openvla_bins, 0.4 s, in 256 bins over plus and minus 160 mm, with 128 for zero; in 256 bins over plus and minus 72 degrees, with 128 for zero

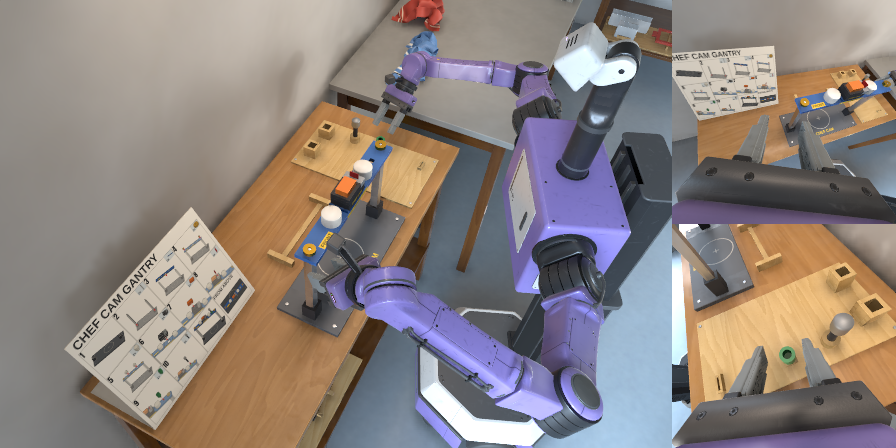R 152 -311 1807, -47 85 23, -74 -52 42, 50. L -17 89 1038, -47 -7 88, 80 -46 39, 42. Camera 1269, 1 -63 -78

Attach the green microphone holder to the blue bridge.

123 150 147 128 128 129 135 128 128 128 128 128 128 115
